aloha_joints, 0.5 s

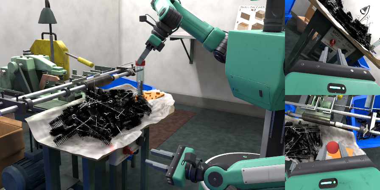R joints 132 35 -114 118 -93 85 -76, 561 -177 843, 51 -25 -82, -44 -90 0, 39. L joints 55 57 -83 98 -133 -21 -130, 657 184 598, 62 -78 1, -67 -53 51, 30. Torso joints 306. Base. Camera 993 926 1030, -36 -89 -27, -93 37 2
[0.956, 0.991, -1.454, 1.710, -2.324, -0.374, -2.273, 0.27, 2.308, 0.615, -1.992, 2.067, -1.624, 1.476, -1.321, 0.36, 0.306, 0.000, 0.000, 0.000]

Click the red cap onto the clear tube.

[0.955, 0.990, -1.454, 1.709, -2.324, -0.374, -2.274, 0.27, 2.306, 0.615, -1.993, 2.070, -1.627, 1.475, -1.318, 0.59, 0.306, 0.000, 0.000, 0.000]
